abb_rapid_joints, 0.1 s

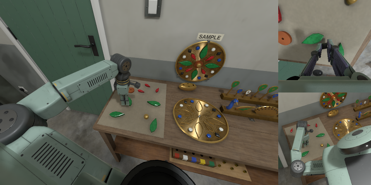R joints -97 102 83 115 77 91 50, 570 273 836, 0 1 -100, -93 -37 0, 15. Torso joints 572. Base. Camera 231 33 1305, 65 29 -70, 41 -91 0
MoveAbsJ [-96.9,101.7,83.5,114.6,77.0,91.1,50.0], vmax, fine, tool0;
g_MoveTo 15.1;
Set_torso [572.3];
Set_base [0.0,0.0,0.0];

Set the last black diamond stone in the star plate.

MoveAbsJ [-94.4,103.4,83.2,119.6,75.2,89.2,33.7], vmax, fine, tool0;
g_MoveTo 9.3;
Set_base [-0.2,-0.3,0.0];
